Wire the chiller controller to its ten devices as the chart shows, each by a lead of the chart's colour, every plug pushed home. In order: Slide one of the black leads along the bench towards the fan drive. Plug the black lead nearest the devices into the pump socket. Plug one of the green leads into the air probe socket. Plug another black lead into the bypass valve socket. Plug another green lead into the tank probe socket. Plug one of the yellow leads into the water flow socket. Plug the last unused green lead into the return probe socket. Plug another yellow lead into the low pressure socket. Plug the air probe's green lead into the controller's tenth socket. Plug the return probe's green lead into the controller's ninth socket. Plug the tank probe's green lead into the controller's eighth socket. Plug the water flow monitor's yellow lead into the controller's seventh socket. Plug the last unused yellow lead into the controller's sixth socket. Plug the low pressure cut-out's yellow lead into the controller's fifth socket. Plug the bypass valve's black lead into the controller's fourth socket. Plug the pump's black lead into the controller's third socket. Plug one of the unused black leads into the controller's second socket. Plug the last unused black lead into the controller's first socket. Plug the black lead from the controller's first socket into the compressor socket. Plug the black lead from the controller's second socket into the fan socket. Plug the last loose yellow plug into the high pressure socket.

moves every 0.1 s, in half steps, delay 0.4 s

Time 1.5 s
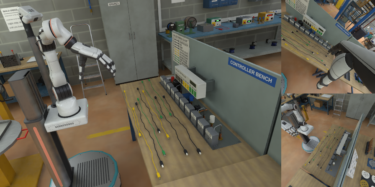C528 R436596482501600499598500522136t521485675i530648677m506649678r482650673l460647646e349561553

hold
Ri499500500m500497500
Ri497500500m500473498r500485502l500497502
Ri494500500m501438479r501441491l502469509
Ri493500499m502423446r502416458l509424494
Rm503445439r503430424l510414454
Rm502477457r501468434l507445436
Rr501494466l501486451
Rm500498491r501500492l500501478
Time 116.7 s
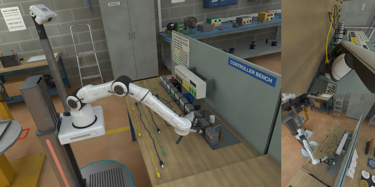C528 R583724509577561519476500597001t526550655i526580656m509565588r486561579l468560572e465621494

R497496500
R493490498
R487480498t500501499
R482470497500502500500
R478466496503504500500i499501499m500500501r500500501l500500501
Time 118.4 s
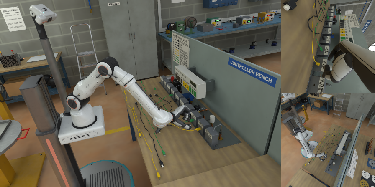C528 R563705503578563495518485597011t524543655i525590657m509562603r486557593l469556582e445587498

R450494464501534507500
R449494463499536508500
R447496461499536508500
R449498460499534508500
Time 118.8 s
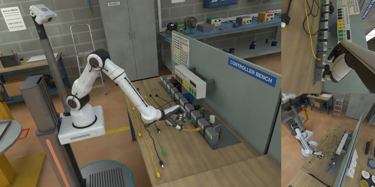C528 R552702495572566477543484589011t524543655i525590657m508561605r486557594l470556584e435578502

R450502458499534511500
R452504457501534513500
R452510457502534514500
R453512456503534513500
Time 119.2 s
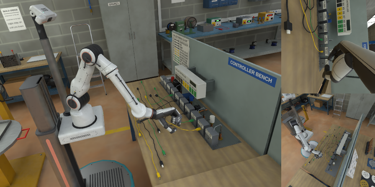C528 R540702486559570461565486575011t525544655i525590657m508561605r486557594l469555584e427572505

R458516457503534513500
R459518459505532514500
R466518464505526512500
R474514470504522510500
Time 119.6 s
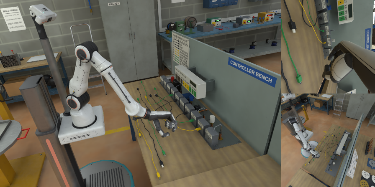C528 R529704476542576450583491556011t525544655i525590657m508561605r486557594l469555584e421569507

R482510479502516509500
R489506488501510504500
hold
hold
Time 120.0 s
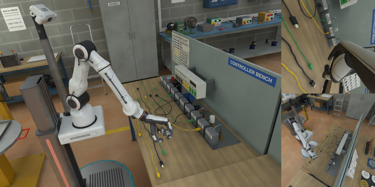C528 R520708468525581447592496538011t525544655i525590657m508561605r486557594l469555584e420569507

hold
hold
hold
R500498497
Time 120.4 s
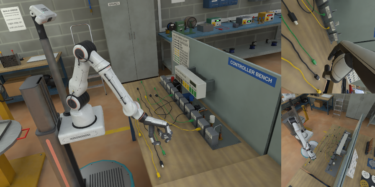C528 R517710465518583447595499530011t525544655i525590657m508561605r486557594l469555584e421569507

hold
hold
hold
R500504503497500500500t500501499i500498499m500501500l501500500
R500508503496502498500t500504498i500496498m500501498r500501498l501500498
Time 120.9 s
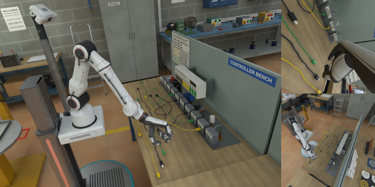C528 R517710465518583447595499530011t525544655i525590657m508561605r486557594l469555584e421569507

R500516503489504496500t500501499i500498499m500501500r500501500l501500500
R500522503482504495500t500503499i500496498m500500499r500500498l500500499
R498534504476506494500t500505499i501494498m500500495r500500496l500501496
R498538504475508493500m500500495l501501496
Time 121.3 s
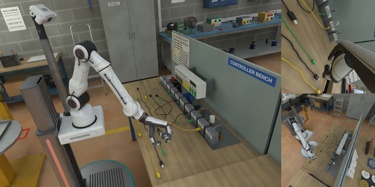C528 R517711465518582446595500530010t525544654i525589657m509561605r486557594l470556584e422570507

R497538505476506494500t500498502i500502502m500500503r500500502l500500502
R498534504478506496500m500499505r500500503l500500502
R497532503483504496500i499504502m500500503r500500503l500500503
R498530501487502498500t500498500m500501502r500500502l501500502
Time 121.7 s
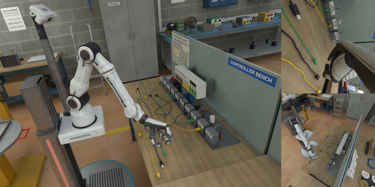C528 R517716465518574435597500526003t525549653i526584655m509562600r486557590l470556581e431574508

R498528501
R498526501496500498500l500499501
R498522501
R498516501
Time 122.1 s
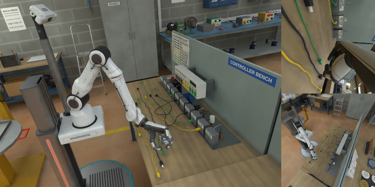C528 R517723465517564425597500522007t524546655i525588657m509561604r486557592l469556583e440580510

R498508501
hold
hold
hold
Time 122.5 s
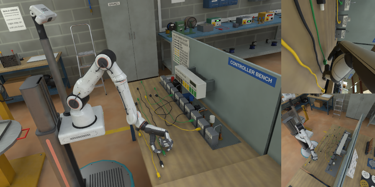C528 R517729465518561423598500522009t524545654i525588657m509562605r486557594l469555585e447586509

hold
hold
R496500498
hold
R497498500
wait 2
R498500501
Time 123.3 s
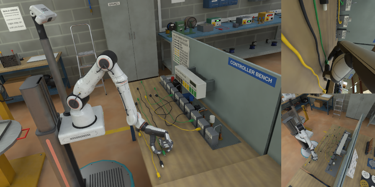C528 R517730465518561423598500522009t524545654i525588657m509562605r486557594l469555585e447587509

R500502500
R500502500
R497502500
R497502500t500505500i501494500
hold
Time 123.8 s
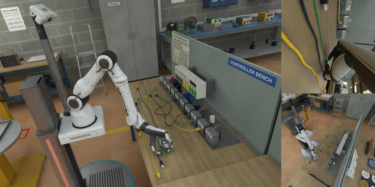C528 R517730465518561423598500522009t524545654i525588657m509562605r486557594l469555585e447587509

hold
Rt500503500i500494499
Ri500494499
R497502500t500498500i500499499
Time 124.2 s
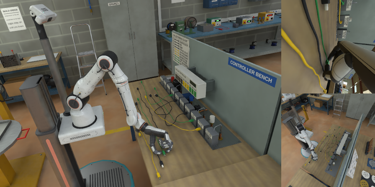C528 R517731465518561423598500522005t524547654i525586657m509562605r486557594l469555585e448587509

Rt501505497i501493496m500500498r500500498l501501498
Rt502513493i503486492m500500495r500500496l501501496
R497502500t503519490i504481489r500500496
Ri504483490m500500495r500500496l501501496
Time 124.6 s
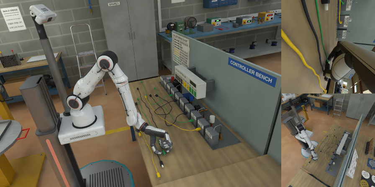C528 R517731465518561423598499522001t524550655i525582657m509562605r486557594l469555585e448587509

Rt503519491i504481490m500500496r500500496l501501497
R496506501m500500496r500500496l501501497
Rm500500496r500501496l500501497
Rt503519491i504481489m500500496r499501496l500501497
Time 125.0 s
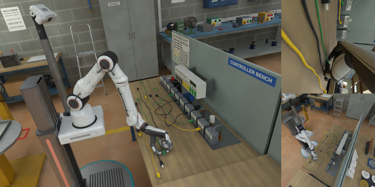C528 R517731465518561423598499522000t525551653i526581656m509562600r486557590l470556581e448587509

Rm500500496r499501496l500501497
Rm500500496r499501496l500501497
hold
R498496501t502519491m500502498r500502498l500501498
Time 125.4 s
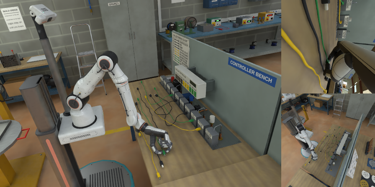C528 R517731465518561423598499522000t524551654i526580656m509562595r486558585l470558577e448587509

R498488501
R500474503500498500500t502517492i503482489m500502498r500502498
R502460506500494497500t502512495i502486492m500501498l500500499
R509452508502488493500t501508496i502489494m500501498r499502498l500501498
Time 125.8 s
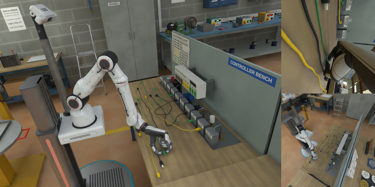C528 R517731465518561423598499522000t524551654i527580657m509562591r486558581l469559573e448587509

R515456514503482492500t501507497i502490495m500500499l500500499
R519458518504476489500t501509496i502488494
R525458523505470488500t502512495i503487492m500499501l501499501
R530460525507466486500t502514494i503485491
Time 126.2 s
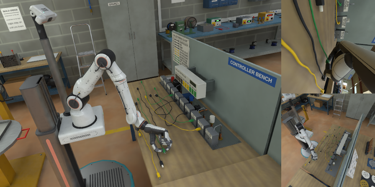C528 R518724466521561424597498525000t523551654i526581657m509564588r486560579l469560572e442582509

R531462526508466485500t502516493i503483490r500500501
R532466525509466486500t502518492i502481489
R535472525508464488500t502518491i501481488
R537478524509462489500t502520490i498481488
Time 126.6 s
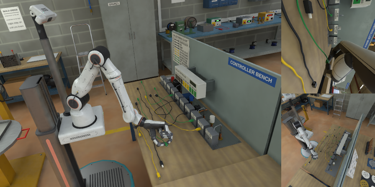C528 R524715471540561431590490543000t523551654i527580657m509564588r485561579l468560571e436578506

R536484527508462491500
R538488525506462492500
R538492525505462496500
R538496522503462497500
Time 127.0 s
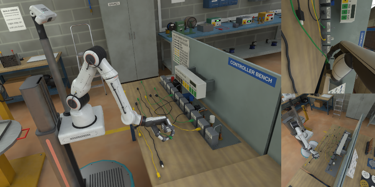C528 R533708477561559447574480564000t523551654i530580657m509564589r485561580l469559572e434578501

R540500521503462497500i502479488
R538504520499462498500
R538504520497462500500
R537506515494462500500
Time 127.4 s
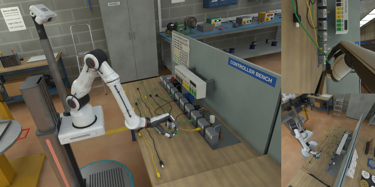C528 R542706484575557468553475581000t522551654i528580657m509564589r485561580l469559572e437582495

R536506514493462501500
R536508514490464501500i504479486
R537508512489466502500
R535510512487466503500
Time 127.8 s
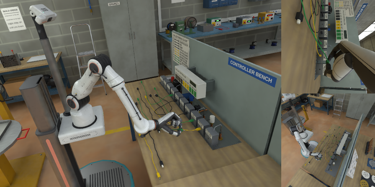C528 R551707490582557489529477593000t521551654i526580657m509564589r485561580l469559572e442589490

R533510511484468503500
R529508509483472502500
R526506509484476503500
R519504507487482503500
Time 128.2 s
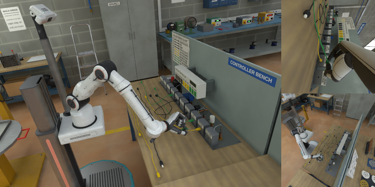C528 R558709493582557504506484598000t521551654i526580657m509564589r485561580l469559572e447595488

R512502505490490501500
R505500503494494500500
Rt504518492i504480487r500500499
Rt503513494i503484490m500501499r500501498l500501499
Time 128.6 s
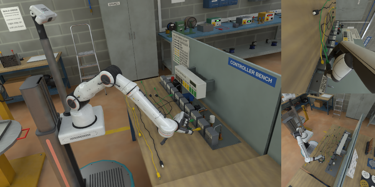C528 R565712495578560515484496599000t521551654i526580657m509564589r485561580l469559572e453602488

Rt503509497i503488493
Rt502508497i502489493
Rl501499501
Rm500499501r500500501
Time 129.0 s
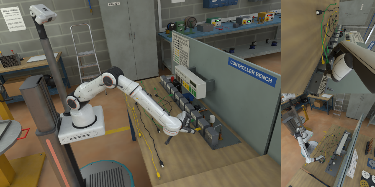C528 R567712496577562517478500598000t521551654i526580657m509564589r486561579l469559572e455604489

hold
hold
hold
R503502495
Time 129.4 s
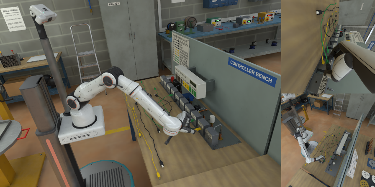C528 R567712496577562517479500598001t522550654i526580657m509565588r486562578l468560571e455604489

R511510485
R522522470
R531530460502502499500
R537534454
R539534453t501510496i503488493
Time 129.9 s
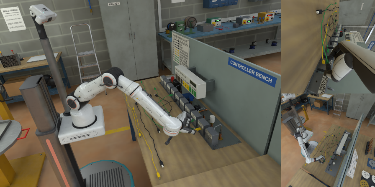C528 R568714495577562517479500598000t522550654i526580657m509564589r486562579l469559572e455606488

R536526466t501509496
R531516481t501511496i502487492
R529506493t501513495i502485491
R526502499t501509497i502489494
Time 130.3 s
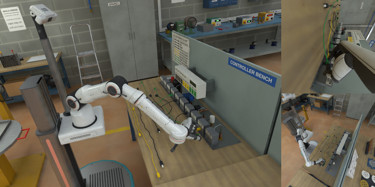C528 R576721485577562517479499598000t522550654i526580657m509564589r486562579l469559572e460621483

R518500503t502511496i503487492
R511498504t501509497i501489494
R505496503
R504496502499502498500
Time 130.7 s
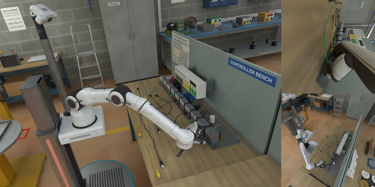C528 R583724482577562517479499598000t521551654i527580657m509564589r486562579l469559572e463631482

R503498503
R503498503
R503498503
R505498503t501511496i503487492
